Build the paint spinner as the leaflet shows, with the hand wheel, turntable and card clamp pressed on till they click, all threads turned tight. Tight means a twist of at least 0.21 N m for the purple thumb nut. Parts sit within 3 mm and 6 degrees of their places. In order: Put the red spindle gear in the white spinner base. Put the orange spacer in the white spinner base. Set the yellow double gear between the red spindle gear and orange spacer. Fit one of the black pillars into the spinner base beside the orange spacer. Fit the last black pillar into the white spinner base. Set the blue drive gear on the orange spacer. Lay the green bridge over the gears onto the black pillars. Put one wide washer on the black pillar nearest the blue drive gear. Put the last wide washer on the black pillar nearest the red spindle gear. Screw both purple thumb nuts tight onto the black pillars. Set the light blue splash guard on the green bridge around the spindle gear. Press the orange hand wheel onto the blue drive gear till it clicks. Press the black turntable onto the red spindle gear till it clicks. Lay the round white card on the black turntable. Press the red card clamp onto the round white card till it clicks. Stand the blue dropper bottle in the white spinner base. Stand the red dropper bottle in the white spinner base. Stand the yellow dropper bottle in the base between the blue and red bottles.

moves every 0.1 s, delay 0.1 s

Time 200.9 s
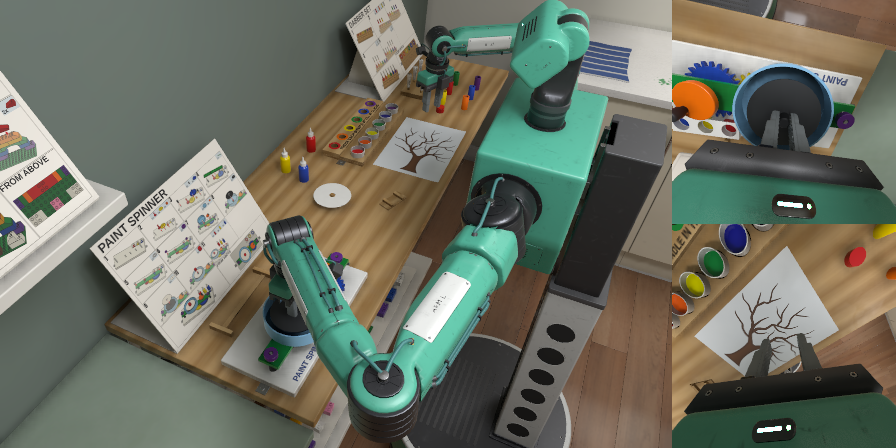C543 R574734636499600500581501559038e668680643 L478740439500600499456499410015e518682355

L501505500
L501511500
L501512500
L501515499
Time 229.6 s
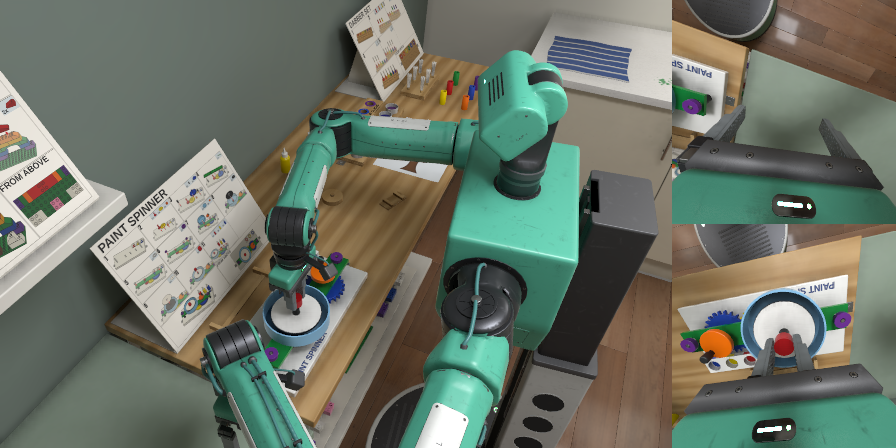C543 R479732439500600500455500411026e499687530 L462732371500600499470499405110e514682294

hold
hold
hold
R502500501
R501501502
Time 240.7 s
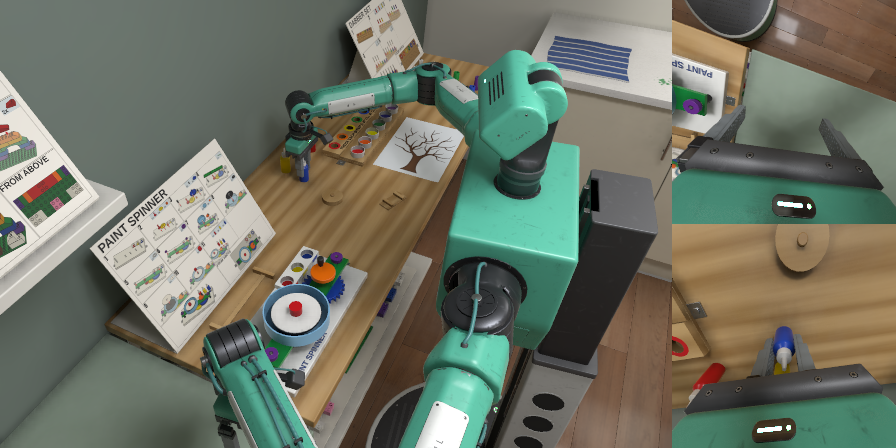C543 R475753581500600500455500411028e567692599 L462732371500600499470499405110e514682294

R502452493
R503450485
R503454475e490484498
R503467462e488487497
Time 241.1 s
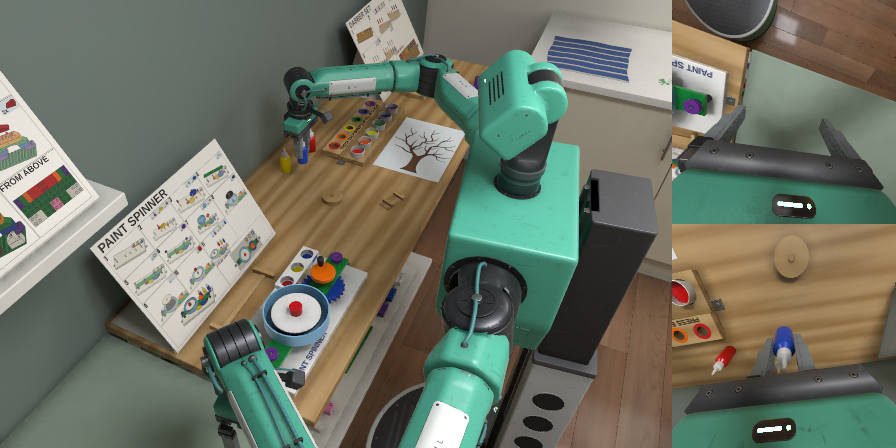C543 R476734577499600500455500411028e567686599 L463731371500600499470499405110e514682294

R504480453
R505491448
R505497446
R505499446
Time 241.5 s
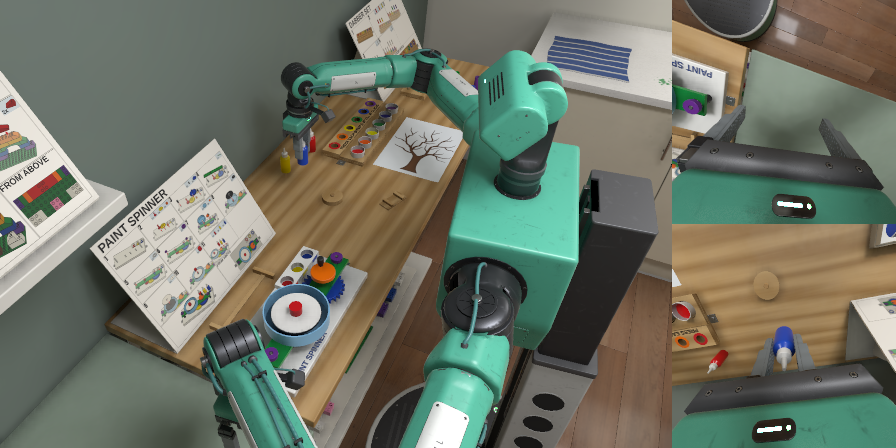C543 R477724558499600500455500411028e561683598 L462732371500600499470499405110e514682294

R505500445
R505500446
R505499446e469499484
R504499446e469498483
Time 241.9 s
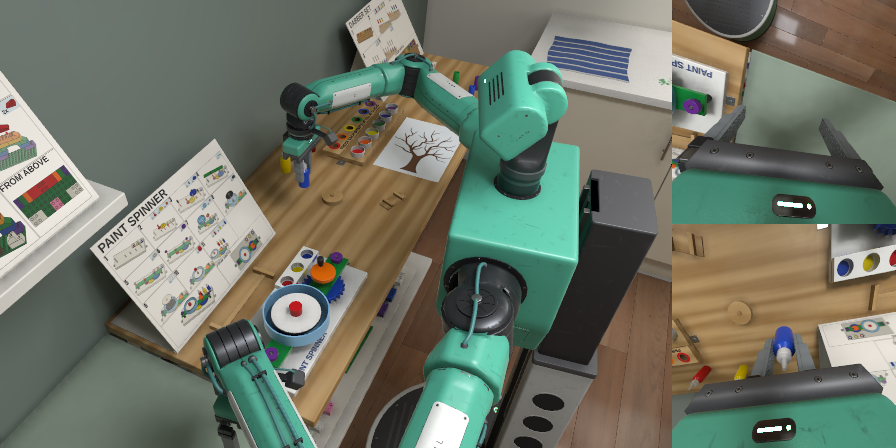C543 R479724533500600500455500411028e550684593 L462731371500600499470499405110e514682294

R504500446e466500479
R505504447e467502478
R505511451 Le498501501
R504521460
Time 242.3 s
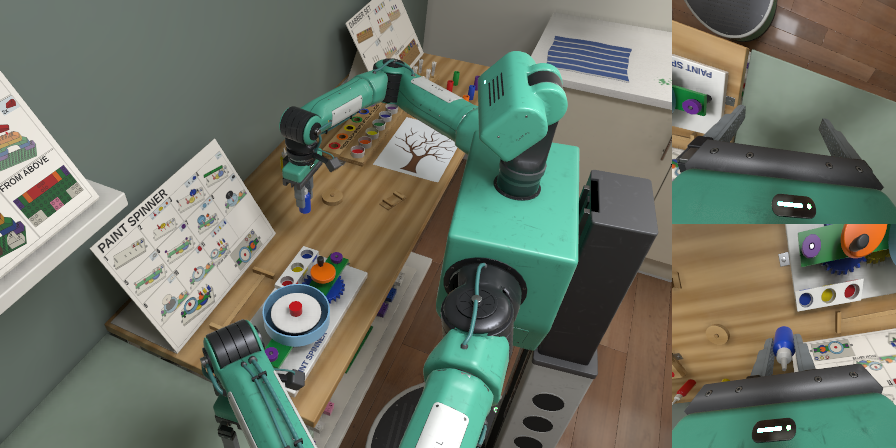C543 R480725509500600500455500411028e535683584 L462732371500600499470499405110e514682294

R503530472
R503530486
R502522495
R502515499
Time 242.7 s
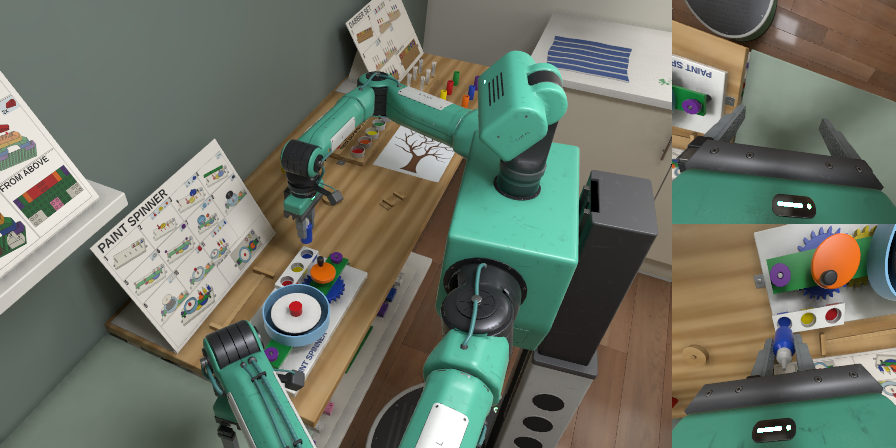C543 R481736496500600500455500411028e527689577 L462732371501600499470499405110e514682294

R501509500
R501506500
R501503500
hold
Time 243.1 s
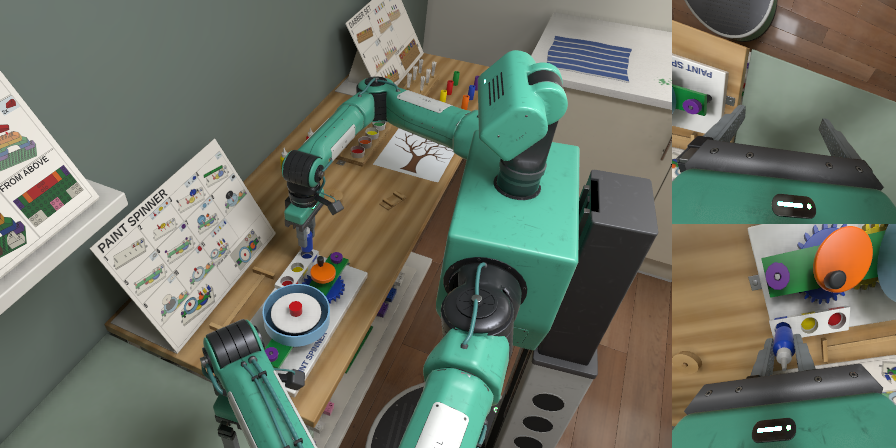C543 R481742495500600500455500411028e527691576 L462732371500600499470499405110e514682294

hold
R502499501
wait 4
R501499502
hold
R502500501
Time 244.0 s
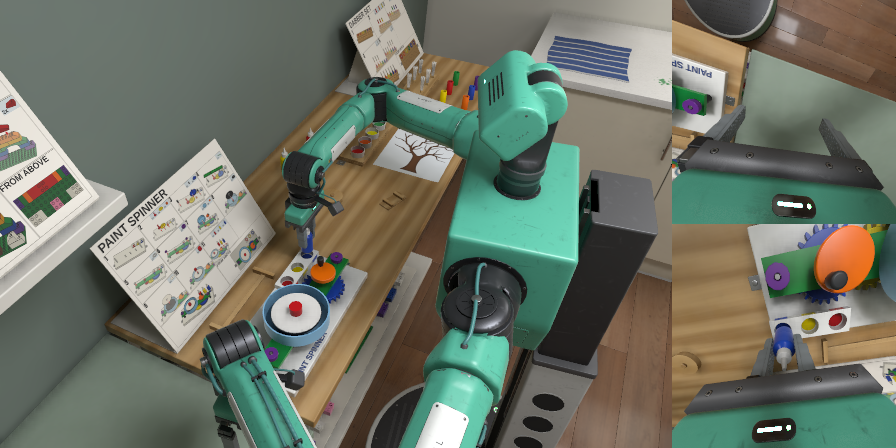C543 R481742495500600500455500411028e528692577 L462732371500600499470499405110e514682294

hold
hold
hold
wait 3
R501503501
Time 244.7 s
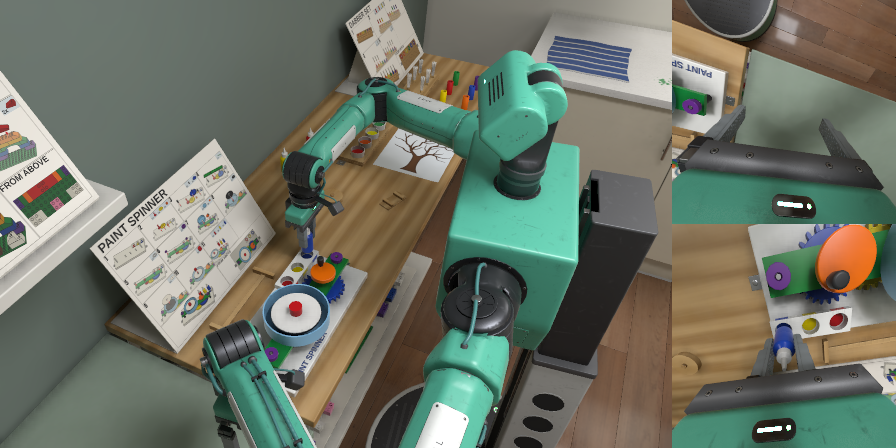C543 R481742495500600500455500411028e528692577 L462732371500600499470499405110e514682294

R501507501
R501508501
R501506501
R500506502
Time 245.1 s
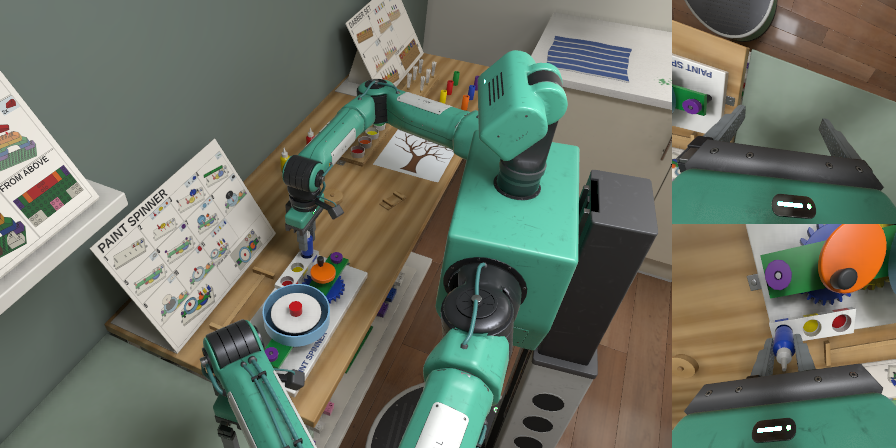C543 R481745496500600500455500411028e528693577 L462732371500600499470499405110e514682294

R499506502
R500505501
R501504500
R502502500
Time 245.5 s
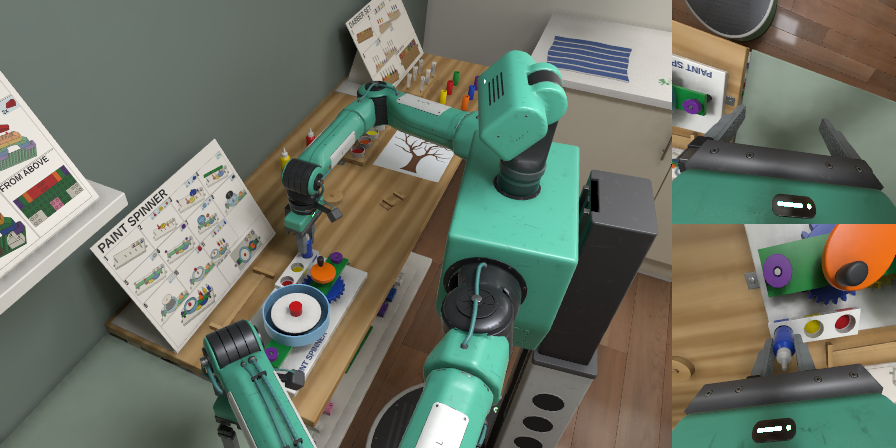C543 R481748496500600500455500411028e528695577 L462732371500600499470499405110e514682294

R502500501
hold
hold
R501502500
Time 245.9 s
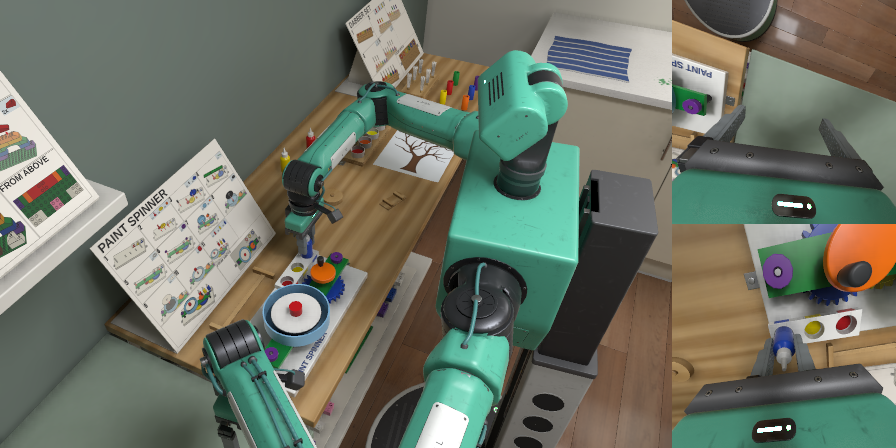C543 R481749496500600500455500411028e528695577 L462732371500600499470499405110e514682294

R501504500
R501504500
R501504501
hold
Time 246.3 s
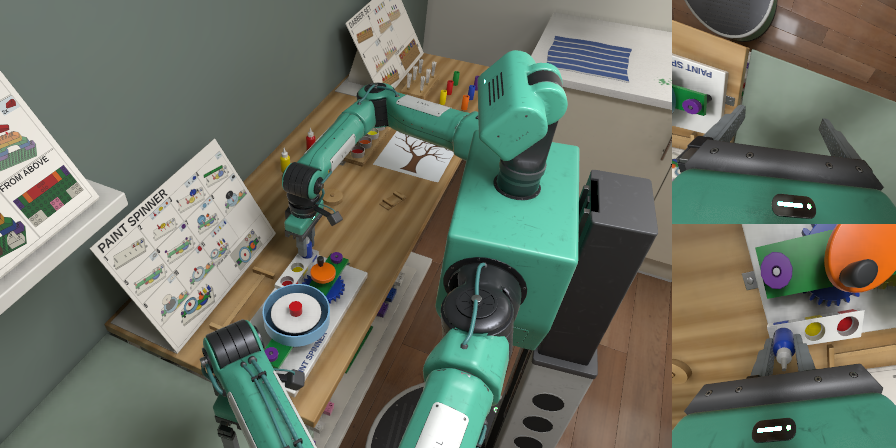C543 R481750496500600500455500411028e528696576 L462732371500600499470499405110e514682294

hold
R501500500500500500511
hold
hold
